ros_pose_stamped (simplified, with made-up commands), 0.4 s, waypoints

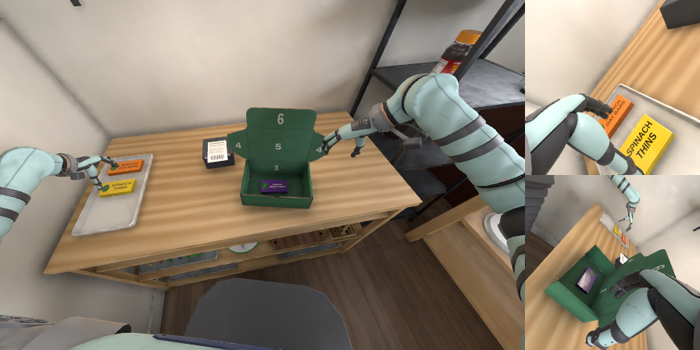R 503 -170 1017, 11 -1 -99, 9 100 0, 63, tips 13 2 105, 18 77 106, 4 77 105. L 449 595 887, 0 0 -100, -100 -9 0, 81, tips 12 11 103, 18 -89 104, 3 -89 105. Base. Head 6 46. Camera 131 9 1373, 61 7 -79, 10 -99 -1
right_pose: {position: {x: 0.5027, y: -0.1698, z: 1.0169}, orientation: {x: 0.046, y: 0.998, z: -0.002, w: 0.053}}
right_gripper: {position: 0.0628}
right_thumb: {thumb_x: 0.0128, thumb_y: 0.0017, thumb_z: 0.1046}
right_index: {index_x: 0.0175, index_y: 0.0768, index_z: 0.1056}
right_middle: {middle_x: 0.0036, middle_y: 0.0773, middle_z: 0.1053}
left_pose: {position: {x: 0.4487, y: 0.5947, z: 0.8874}, orientation: {x: 0.738, y: -0.675, z: 0.000, w: 0.002}}
left_gripper: {position: 0.0806}
left_thumb: {thumb_x: 0.0124, thumb_y: 0.0106, thumb_z: 0.1032}
left_index: {index_x: 0.0177, index_y: -0.0888, index_z: 0.1042}
left_middle: {middle_x: 0.0032, middle_y: -0.0893, middle_z: 0.1054}
base: {forward: 0.0000, left: 0.0000, turn_left: 0.000}
head: {pan: 0.100, tilt: 0.801}

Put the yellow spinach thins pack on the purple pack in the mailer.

right_pose: {position: {x: 0.5028, y: -0.1696, z: 1.0169}, orientation: {x: 0.046, y: 0.998, z: -0.001, w: 0.053}}
right_gripper: {position: 0.0629}
right_thumb: {thumb_x: 0.0128, thumb_y: 0.0016, thumb_z: 0.1045}
right_index: {index_x: 0.0176, index_y: 0.0766, index_z: 0.1059}
right_middle: {middle_x: 0.0036, middle_y: 0.0777, middle_z: 0.1053}
left_pose: {position: {x: 0.4454, y: 0.5998, z: 0.8401}, orientation: {x: 0.804, y: -0.594, z: 0.000, w: -0.002}}
left_gripper: {position: 0.0728}
left_thumb: {thumb_x: 0.0125, thumb_y: 0.0040, thumb_z: 0.1047}
left_index: {index_x: 0.0176, index_y: -0.0783, index_z: 0.1053}
left_middle: {middle_x: 0.0032, middle_y: -0.0822, middle_z: 0.1054}
head: {pan: 0.102, tilt: 0.800}
